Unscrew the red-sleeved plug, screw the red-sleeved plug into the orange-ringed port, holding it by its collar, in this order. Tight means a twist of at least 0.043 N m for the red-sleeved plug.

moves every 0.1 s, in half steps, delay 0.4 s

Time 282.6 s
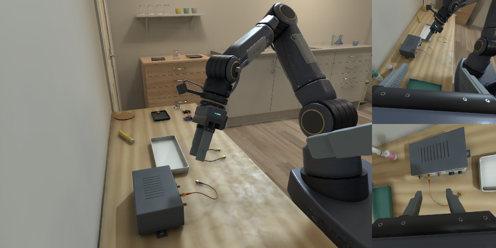C524 R502577384468589468477526594055e576501456 L539529308474556579593492537110e630486279

hold
hold
hold
hold
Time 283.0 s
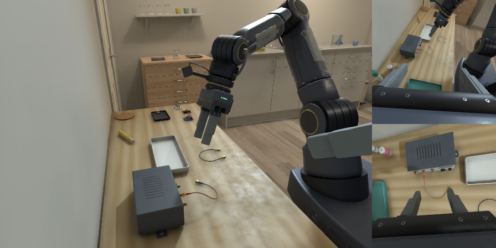C524 R505571388468591474476519595055e579500455 L539529308474556579593492537110e630486279

hold
hold
hold
hold
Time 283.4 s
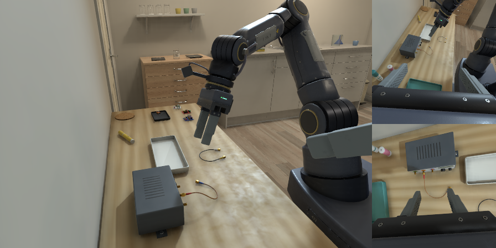C524 R505571388468591474476519595055e579500456 L539529308474556579593492537110e630486279

hold
hold
hold
hold
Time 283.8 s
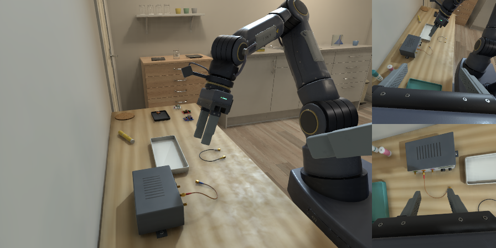C524 R504571388468591474476519595055e579500456 L539529308474556579593492537110e630486279

done
